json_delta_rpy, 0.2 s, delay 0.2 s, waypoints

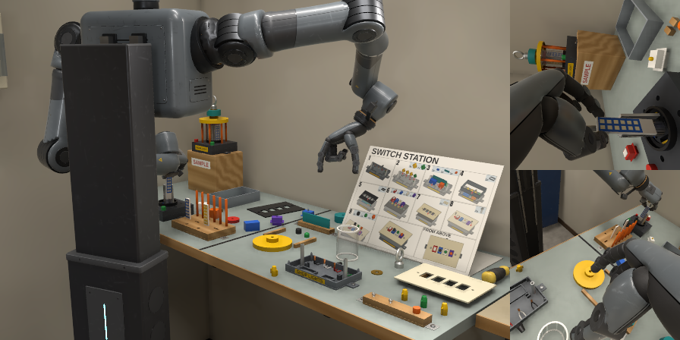R 353 -394 243, -32 -5 -95, 0 100 -5, 53, tips 17 -1 124, 28 94 125, 6 44 75, -13 40 66. L 474 234 147, 26 65 -71, -97 20 -17, 6, tips 16 -31 123, 25 -63 124, 6 -44 63, -13 -42 56. Base. Camera -1151 -834 581, 89 41 -21, 42 -91 -1

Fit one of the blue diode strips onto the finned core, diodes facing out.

{"right": {"position": {"x": -0.4, "y": 0.0, "z": 0.3}, "thumb": {"thumb_x": -0.9, "thumb_y": 0.7, "thumb_z": -0.1}, "index": {"index_x": 0.0, "index_y": 1.2, "index_z": -0.1}, "middle": {"middle_x": 0.0, "middle_y": 0.1, "middle_z": 0.0}, "ring": {"ring_x": 0.0, "ring_y": 0.0, "ring_z": 0.1}}, "left": {"position": {"x": 0.0, "y": -0.3, "z": 0.1}, "rotation": {"roll": 0.0, "pitch": -0.1, "yaw": -0.6}, "grip": 0.00, "thumb": {"thumb_x": 2.4, "thumb_y": -11.2, "thumb_z": -3.1}, "index": {"index_x": -0.9, "index_y": 10.6, "index_z": -3.5}, "middle": {"middle_x": 0.0, "middle_y": 0.0, "middle_z": -0.1}, "ring": {"ring_x": 0.1, "ring_y": 0.0, "ring_z": -0.1}}, "base": {"forward": -0.1, "left": 0.0, "turn_left": 0.0}}
